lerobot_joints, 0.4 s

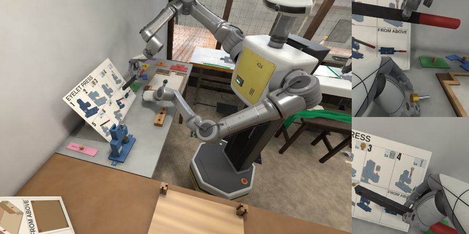R joints 106 82 -119 105 -117 40 -78, 649 -369 180, 20 28 -94, 82 -57 0, 6, tips 17 40 134, 25 63 135, 6 62 135, -11 47 61. L joints 53 -1 -69 78 24 -44 86, 563 -337 28, -22 -62 -75, -94 34 0, 18, tips 15 -27 134, 17 -75 136, 7 -47 80, -11 -44 72. Torso joints 696. Base. Camera 720 559 712, -27 -67 -69, -95 31 7
{"right_j1.pos": 105.6, "right_j2.pos": 82.0, "right_j3.pos": -118.6, "right_j4.pos": 104.7, "right_j5.pos": -116.7, "right_j6.pos": 40.1, "right_j7.pos": -77.5, "right_grip.pos": 6, "right_thumb_x.pos": 16.8, "right_thumb_y.pos": 40.1, "right_thumb_z.pos": 134.2, "right_index_x.pos": 25.1, "right_index_y.pos": 62.9, "right_index_z.pos": 135.2, "right_middle_x.pos": 5.8, "right_middle_y.pos": 62.4, "right_middle_z.pos": 135.1, "right_ring_x.pos": -10.7, "right_ring_y.pos": 46.5, "right_ring_z.pos": 60.5, "left_j1.pos": 53.0, "left_j2.pos": -1.4, "left_j3.pos": -68.6, "left_j4.pos": 77.5, "left_j5.pos": 24.2, "left_j6.pos": -43.9, "left_j7.pos": 85.7, "left_grip.pos": 17, "left_thumb_x.pos": 14.6, "left_thumb_y.pos": -26.7, "left_thumb_z.pos": 134.2, "left_index_x.pos": 16.6, "left_index_y.pos": -74.9, "left_index_z.pos": 135.5, "left_middle_x.pos": 7.0, "left_middle_y.pos": -46.7, "left_middle_z.pos": 80.1, "left_ring_x.pos": -10.7, "left_ring_y.pos": -43.6, "left_ring_z.pos": 71.6, "t1.pos": 695.9, "forward.pos": 0.0, "left.pos": 0.0, "turn_left.pos": 0.0}

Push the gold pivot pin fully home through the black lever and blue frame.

{"right_j1.pos": 105.6, "right_j2.pos": 82.1, "right_j3.pos": -118.6, "right_j4.pos": 104.7, "right_j5.pos": -116.6, "right_j6.pos": 40.1, "right_j7.pos": -77.6, "right_grip.pos": 0, "right_thumb_x.pos": 14.8, "right_thumb_y.pos": 64.1, "right_thumb_z.pos": 124.2, "right_index_x.pos": 23.1, "right_index_y.pos": 50.5, "right_index_z.pos": 130.3, "right_middle_x.pos": 5.5, "right_middle_y.pos": 50.8, "right_middle_z.pos": 129.2, "right_ring_x.pos": -10.7, "right_ring_y.pos": 45.8, "right_ring_z.pos": 60.9, "left_j1.pos": 53.8, "left_j2.pos": -1.5, "left_j3.pos": -71.4, "left_j4.pos": 75.3, "left_j5.pos": 23.4, "left_j6.pos": -40.9, "left_j7.pos": 88.6, "left_grip.pos": 17, "left_thumb_x.pos": 14.8, "left_thumb_y.pos": -26.2, "left_thumb_z.pos": 134.6, "left_index_x.pos": 16.5, "left_index_y.pos": -75.1, "left_index_z.pos": 135.6, "left_middle_x.pos": 6.9, "left_middle_y.pos": -47.5, "left_middle_z.pos": 79.9, "left_ring_x.pos": -10.8, "left_ring_y.pos": -43.6, "left_ring_z.pos": 71.7, "t1.pos": 696.4, "forward.pos": 0.0, "left.pos": 0.0, "turn_left.pos": 0.0}
